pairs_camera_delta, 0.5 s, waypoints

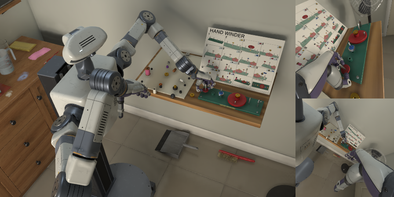R -61 19 1032, 8 71 70, 53 -63 57, 96, tips 15 -12 123, 21 106 124, 4 106 125, -13 107 122, -28 104 102. L 330 -45 1665, 16 80 57, -97 25 -7, 17, tips 17 -24 107, 18 -68 108, 6 -45 62, -10 -42 56, -22 -42 51. Base. Camera 1186, -9 -71 -70

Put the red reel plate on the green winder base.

R: position x=+0 y=+0 z=+0 | L: position x=+1 y=+10 z=+10 rotation rx=+0.0 ry=+0.0 rz=+0.0 grip=-15 thumb thumb_x=+0 thumb_y=-4 thumb_z=-2 index index_x=+1 index_y=+6 index_z=-2 middle middle_x=+0 middle_y=+1 middle_z=+1 ring ring_x=+0 ring_y=+1 ring_z=+1 little little_x=+1 little_y=+1 little_z=+0 | base forward=-1 left=+0 turn_left=+0.0
